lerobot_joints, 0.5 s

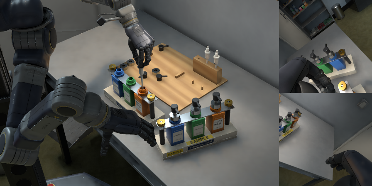R joints 107 57 -40 99 81 -108 -35, 271 -522 384, 0 0 -100, 98 20 0, 96, tips 15 -12 123, 21 106 124, 4 106 125, -13 107 122, -28 104 102. L joints 36 57 -85 111 56 -66 8, 397 -19 263, -1 -4 -100, -47 88 -3, 3, tips 15 -36 124, 24 -53 126, 6 -55 125, -10 -43 56, -22 -42 51. Torso joints 704. Base. Camera 212 -1287 1160, 10 77 -63, 98 -19 -7
{"right_j1.pos": 106.5, "right_j2.pos": 57.1, "right_j3.pos": -40.1, "right_j4.pos": 98.7, "right_j5.pos": 80.9, "right_j6.pos": -108.4, "right_j7.pos": -35.1, "right_grip.pos": 100, "right_thumb_x.pos": 14.9, "right_thumb_y.pos": -12.1, "right_thumb_z.pos": 123.1, "right_index_x.pos": 21.1, "right_index_y.pos": 105.7, "right_index_z.pos": 124.2, "right_middle_x.pos": 4.0, "right_middle_y.pos": 106.3, "right_middle_z.pos": 125.3, "right_ring_x.pos": -12.5, "right_ring_y.pos": 106.7, "right_ring_z.pos": 121.6, "right_little_x.pos": -28.1, "right_little_y.pos": 104.4, "right_little_z.pos": 102.2, "left_j1.pos": 35.7, "left_j2.pos": 57.0, "left_j3.pos": -85.1, "left_j4.pos": 110.6, "left_j5.pos": 56.1, "left_j6.pos": -66.3, "left_j7.pos": 8.0, "left_grip.pos": 3, "left_thumb_x.pos": 15.0, "left_thumb_y.pos": -36.5, "left_thumb_z.pos": 124.0, "left_index_x.pos": 23.7, "left_index_y.pos": -52.9, "left_index_z.pos": 125.7, "left_middle_x.pos": 6.2, "left_middle_y.pos": -55.5, "left_middle_z.pos": 125.3, "left_ring_x.pos": -9.8, "left_ring_y.pos": -42.8, "left_ring_z.pos": 55.6, "left_little_x.pos": -21.9, "left_little_y.pos": -41.8, "left_little_z.pos": 50.8, "t1.pos": 703.7, "forward.pos": 0.0, "left.pos": 0.0, "turn_left.pos": 0.0}

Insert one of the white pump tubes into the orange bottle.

{"right_j1.pos": 106.5, "right_j2.pos": 57.0, "right_j3.pos": -40.1, "right_j4.pos": 98.7, "right_j5.pos": 80.9, "right_j6.pos": -108.3, "right_j7.pos": -35.2, "right_grip.pos": 100, "right_thumb_x.pos": 14.9, "right_thumb_y.pos": -12.0, "right_thumb_z.pos": 123.1, "right_index_x.pos": 21.1, "right_index_y.pos": 105.6, "right_index_z.pos": 124.3, "right_middle_x.pos": 3.9, "right_middle_y.pos": 106.3, "right_middle_z.pos": 125.3, "right_ring_x.pos": -12.6, "right_ring_y.pos": 106.7, "right_ring_z.pos": 121.6, "right_little_x.pos": -28.2, "right_little_y.pos": 104.3, "right_little_z.pos": 102.2, "left_j1.pos": 39.7, "left_j2.pos": 49.9, "left_j3.pos": -94.7, "left_j4.pos": 105.2, "left_j5.pos": 49.2, "left_j6.pos": -57.3, "left_j7.pos": 3.5, "left_grip.pos": 0, "left_thumb_x.pos": 16.0, "left_thumb_y.pos": -48.3, "left_thumb_z.pos": 120.2, "left_index_x.pos": 22.1, "left_index_y.pos": -46.8, "left_index_z.pos": 123.5, "left_middle_x.pos": 5.8, "left_middle_y.pos": -48.4, "left_middle_z.pos": 122.1, "left_ring_x.pos": -9.9, "left_ring_y.pos": -42.6, "left_ring_z.pos": 55.6, "left_little_x.pos": -21.2, "left_little_y.pos": -40.9, "left_little_z.pos": 51.7, "t1.pos": 704.0, "forward.pos": -0.1, "left.pos": 0.0, "turn_left.pos": 0.0}
